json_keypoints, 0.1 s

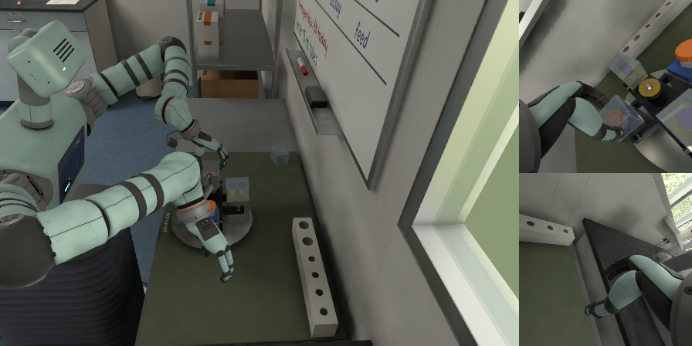R 514 -307 199, 0 0 -100, 58 -81 0, 60, tips 12 3 105, 17 75 105, 3 75 105. L 486 77 166, 0 -1 -100, -100 -3 0, 47, tips 13 -9 104, 18 -69 105, 3 -70 105. Base. Camera 547 -781 801, 8 79 -61, 100 -7 4
{"right": {"points": [514.2, -307.5, 319.4, 491.1, -274.6, 199.5, 537.3, -339.6, 199.3], "thumb": [12.3, 2.9, 104.7], "index": [17.4, 75.4, 105.2], "middle": [3.1, 75.1, 104.9]}, "left": {"points": [486.0, 77.9, 286.4, 452.2, 76.0, 166.4, 519.4, 78.3, 166.3], "thumb": [13.1, -9.3, 104.4], "index": [18.2, -68.7, 105.1], "middle": [3.2, -69.5, 105.3]}, "base": [0.0, 0.0, 0.000]}

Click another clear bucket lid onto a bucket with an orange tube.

{"right": {"points": [513.7, -308.0, 319.5, 490.7, -275.1, 199.6, 536.8, -339.9, 199.4], "thumb": [12.4, 3.0, 104.7], "middle": [3.2, 74.7, 105.2]}, "left": {"points": [501.9, 92.8, 305.1, 460.7, 90.1, 185.2, 542.5, 94.3, 185.0], "thumb": [13.1, -1.3, 104.4], "index": [18.2, -76.8, 105.1], "middle": [3.2, -77.1, 105.3]}, "base": [0.1, 0.0, 0.000]}
